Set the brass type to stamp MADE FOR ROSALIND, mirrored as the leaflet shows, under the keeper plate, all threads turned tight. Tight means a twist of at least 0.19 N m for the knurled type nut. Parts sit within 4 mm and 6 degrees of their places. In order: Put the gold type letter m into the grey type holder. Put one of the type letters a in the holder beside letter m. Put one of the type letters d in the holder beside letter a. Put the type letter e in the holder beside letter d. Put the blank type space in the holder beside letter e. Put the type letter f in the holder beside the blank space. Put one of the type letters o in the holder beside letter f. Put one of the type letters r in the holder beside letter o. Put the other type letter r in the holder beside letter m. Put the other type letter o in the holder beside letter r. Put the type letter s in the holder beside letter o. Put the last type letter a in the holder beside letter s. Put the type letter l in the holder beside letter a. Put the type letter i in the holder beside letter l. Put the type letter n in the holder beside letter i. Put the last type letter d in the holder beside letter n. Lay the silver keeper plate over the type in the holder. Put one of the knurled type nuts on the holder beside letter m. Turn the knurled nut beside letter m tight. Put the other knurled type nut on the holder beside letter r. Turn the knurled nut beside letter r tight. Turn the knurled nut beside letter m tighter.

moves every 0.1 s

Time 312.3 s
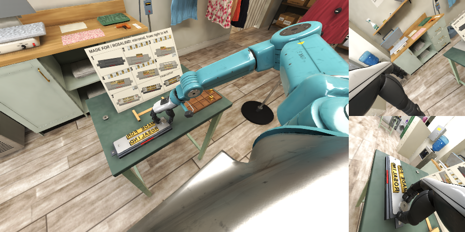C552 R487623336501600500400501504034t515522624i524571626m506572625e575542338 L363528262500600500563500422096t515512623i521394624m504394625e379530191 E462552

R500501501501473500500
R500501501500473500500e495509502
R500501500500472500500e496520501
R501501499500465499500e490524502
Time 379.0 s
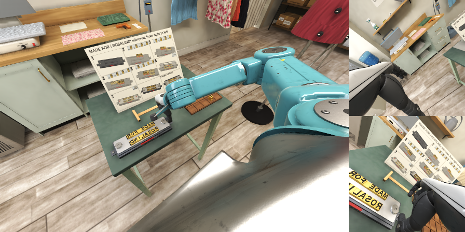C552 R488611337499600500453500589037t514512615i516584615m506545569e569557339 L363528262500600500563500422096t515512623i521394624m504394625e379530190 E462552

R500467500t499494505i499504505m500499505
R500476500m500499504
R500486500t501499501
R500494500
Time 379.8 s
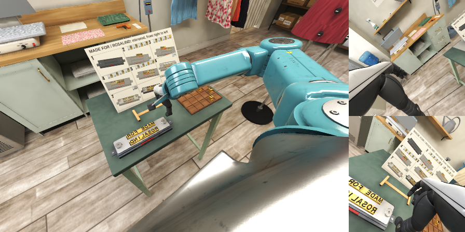C552 R488602337500600500453500588041t515508618i515585618m506544574e569551340 L363528262500600500563500422096t515512623i521394624m504394625e379530191 E462552

hold
hold
hold
hold
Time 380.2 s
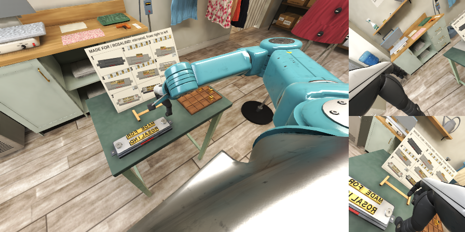C552 R488602337500600500453500588041t515508618i515585618m506544574e569551340 L363528262500600500563500422096t515512623i521394624m504394625e379530191 E462552

done
